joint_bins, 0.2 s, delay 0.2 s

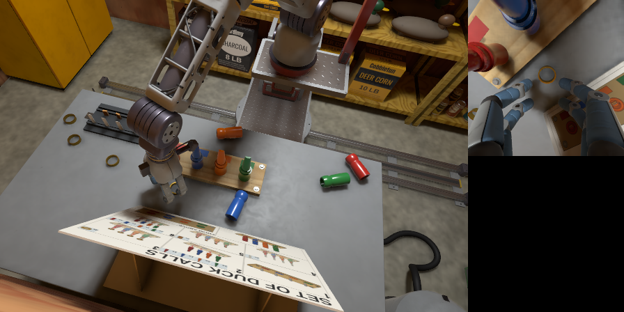R joints 21 45 82 -1 50 -71, 907 -238 905, 4 -4 -100, 62 78 0, 42, tips 18 -29 147, 18 29 147, -18 29 146, -18 -29 147. Torso joints 399. Camera 1188 -26 1583, -52 -8 -85, -26 96 6

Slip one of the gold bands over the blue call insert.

128 128 128 128 128 128 85 128 128 128 128 128 128 128 128 128 128 128 128 128
